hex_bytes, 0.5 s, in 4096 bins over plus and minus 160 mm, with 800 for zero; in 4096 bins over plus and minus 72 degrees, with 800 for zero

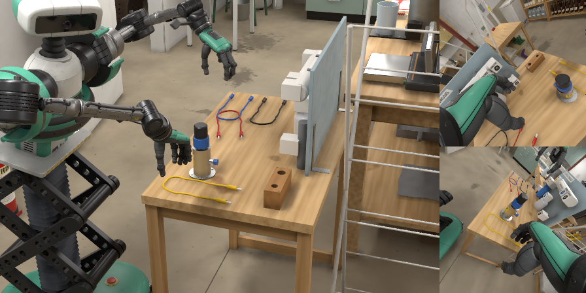R -151 842 1504, 0 100 -1, 44 1 90, 59, tips 15 10 124, 21 84 125, 4 84 125, -12 85 122, -27 84 111. L -20 717 1869, 2 100 -1, -82 2 57, 66, tips 15 -6 124, 24 -87 126, 6 -87 126, -10 -40 66, -22 -40 59. Base. Camera 1760, -1 46 89, 100 2 0

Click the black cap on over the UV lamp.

done
